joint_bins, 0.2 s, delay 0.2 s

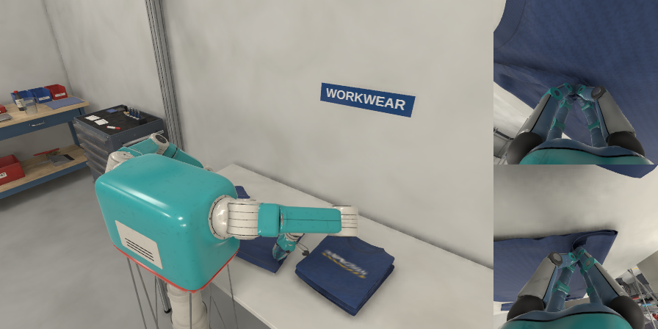R joints 60 55 -96 99 96 -43 -89, 356 -211 35, -17 36 -92, -67 64 37, 0, tips 0 -2 121, 8 0 128, 0 11 127, -6 0 127. L joints 72 44 -107 73 -74 60 46, 440 296 36, -25 1 -97, 95 17 -25, 1, tips 0 7 123, 6 0 124, 0 -8 124, -10 0 124. Torso joints 559. Base. Camera -490 -671 1014, 71 51 -48, 56 -83 -4

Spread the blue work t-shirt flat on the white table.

128 124 130 120 135 120 121 0 128 128 128 128 128 128 128 128 128 128 128 128 124 119 131 108 135 140 115 0 128 128 128 128 128 128 128 128 128 128 128 128 128 128 128 128
